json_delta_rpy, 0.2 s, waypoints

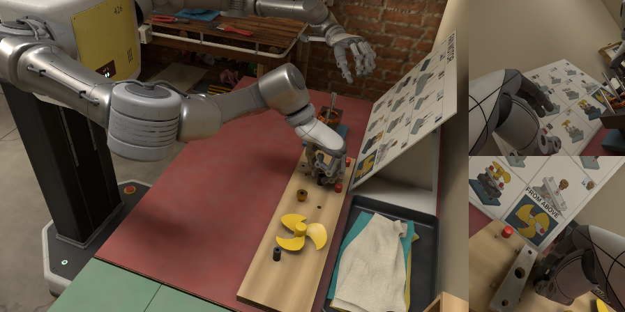R 694 -42 46, 0 -8 -100, 100 0 0, 6, tips 17 39 134, 25 62 136, 7 61 135, -11 45 63. L 690 326 119, 45 -58 -69, -54 43 -72, 39, tips 14 -23 134, 25 -79 136, 7 -79 135, -11 -80 132. Base. Camera 785 -778 677, -30 72 -63, 92 39 1

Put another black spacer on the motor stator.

{"right": {"position": {"x": 0.1, "y": 0.6, "z": 8.0}, "grip": 0.00, "thumb": {"thumb_x": 0.0, "thumb_y": 5.5, "thumb_z": -1.6}, "index": {"index_x": 0.2, "index_y": -2.1, "index_z": -0.4}, "middle": {"middle_x": -0.1, "middle_y": -2.9, "middle_z": -1.3}, "ring": {"ring_x": 0.0, "ring_y": 0.0, "ring_z": -0.1}}, "left": {"thumb": {"thumb_x": 0.4, "thumb_y": -0.2, "thumb_z": 0.0}, "middle": {"middle_x": 0.0, "middle_y": -0.3, "middle_z": 0.0}}, "base": {"forward": 0.0, "left": 0.1, "turn_left": 0.0}}
